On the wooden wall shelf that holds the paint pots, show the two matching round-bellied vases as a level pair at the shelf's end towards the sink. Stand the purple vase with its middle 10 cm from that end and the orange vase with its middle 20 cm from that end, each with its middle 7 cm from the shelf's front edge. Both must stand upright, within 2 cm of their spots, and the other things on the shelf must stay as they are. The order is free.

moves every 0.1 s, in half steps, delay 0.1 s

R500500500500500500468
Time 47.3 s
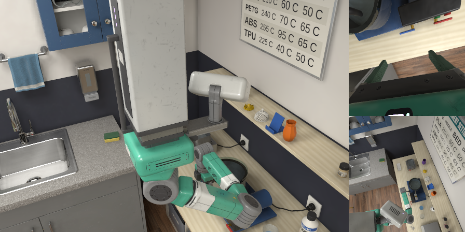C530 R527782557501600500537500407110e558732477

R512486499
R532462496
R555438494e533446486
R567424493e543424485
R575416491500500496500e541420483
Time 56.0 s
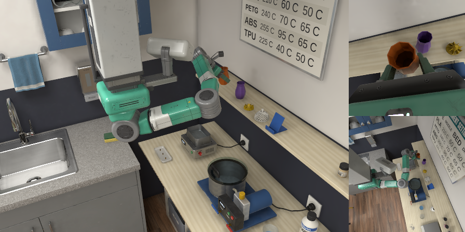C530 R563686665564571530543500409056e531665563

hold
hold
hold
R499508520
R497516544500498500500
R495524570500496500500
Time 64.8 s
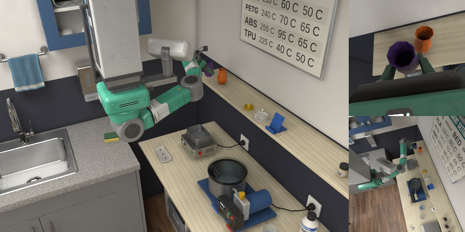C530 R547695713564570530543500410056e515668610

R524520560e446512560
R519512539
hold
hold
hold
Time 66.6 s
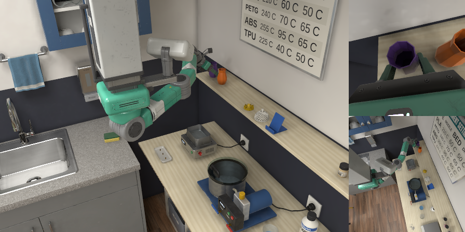C530 R556704727565570531544500410056e502673624

R500508500
hold
hold
R500502500500500502522
hold
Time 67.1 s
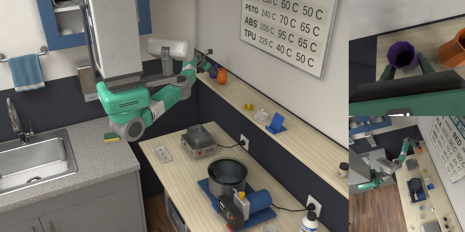C530 R556705727565570531544500410056e503674624

hold
hold
R492492495
R479476488
R461458481
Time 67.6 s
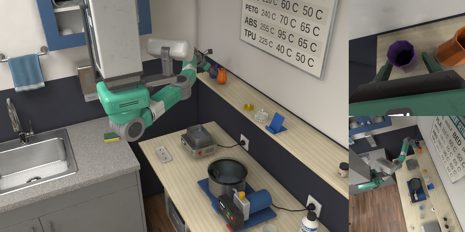C530 R555704726564570531544500410078e503674624

R446446476
R434440469e522462470
R428442465e518460473
R428448465e514464475
R428454467
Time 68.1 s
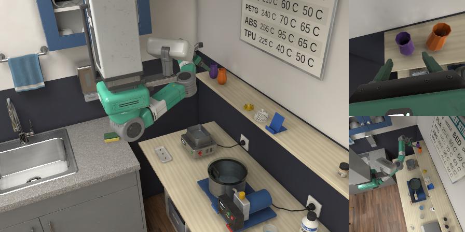C530 R539690719564570531544500410078e509667617

R438462469
R448470476
R465482483
R484494493
hold
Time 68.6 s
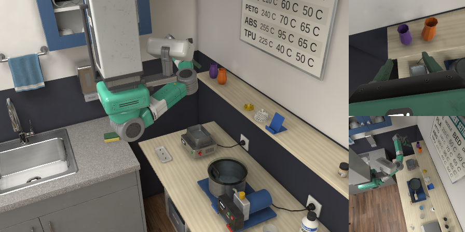C530 R526683713564570531544500410078e510662613

hold
hold
hold
hold
hold
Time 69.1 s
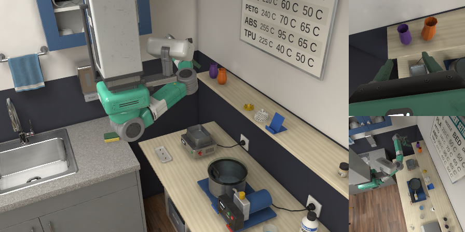C530 R526683713564570531544500410078e510662613

hold
hold
hold
hold
hold
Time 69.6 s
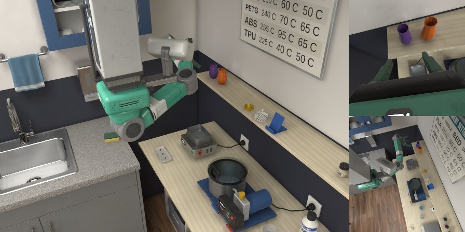C530 R526683713564570531544500410078e510662613

done
